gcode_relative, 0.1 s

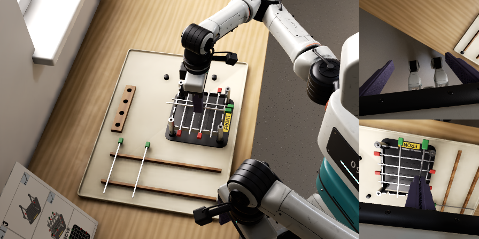R 304 -433 121, 0 0 -100, 61 79 0, 3. L 441 24 263, 0 0 -100, 0 -100 0, 128. Camera 704 362 1260, -24 -55 -80, -90 44 -4

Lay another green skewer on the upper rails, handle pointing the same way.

T1 G91 G1 X0.0 Y0.4 Z-3.7 A0.0 B0.0 C0.0 S0.0
